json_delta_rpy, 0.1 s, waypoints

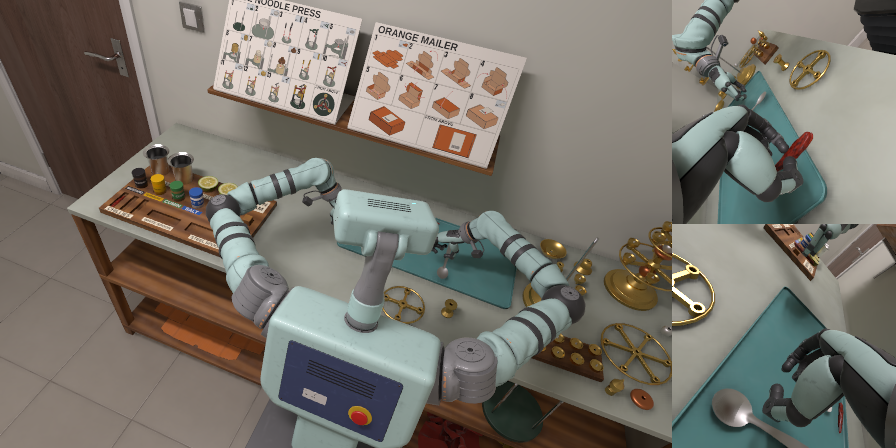R 591 -133 72, -1 -1 -100, 16 99 -1, 10, tips 14 23 91, 15 55 92, 5 37 63. L 532 173 107, 0 0 -100, 0 100 0, 3, tips 15 -27 91, 15 -47 92, 5 -38 54. Base. Camera -387 -58 1056, 69 19 -70, 35 -93 9

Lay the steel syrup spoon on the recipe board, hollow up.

{"right": {"position": {"x": 32.6, "y": -24.1, "z": -16.0}, "rotation": {"roll": -0.1, "pitch": -0.8, "yaw": 7.2}, "thumb": {"thumb_x": -0.1, "thumb_y": -0.8, "thumb_z": -0.6}, "middle": {"middle_x": -0.6, "middle_y": 0.2, "middle_z": -0.1}}, "left": {"position": {"x": -0.2, "y": -0.1, "z": -1.0}, "rotation": {"roll": -0.1, "pitch": 0.0, "yaw": 0.5}, "grip": 0.00, "thumb": {"thumb_x": 0.7, "thumb_y": -4.1, "thumb_z": -1.6}, "index": {"index_x": 1.0, "index_y": 3.3, "index_z": -1.6}, "middle": {"middle_x": 0.0, "middle_y": 0.5, "middle_z": 0.4}}, "base": {"forward": -0.1, "left": 0.9, "turn_left": 0.0}}
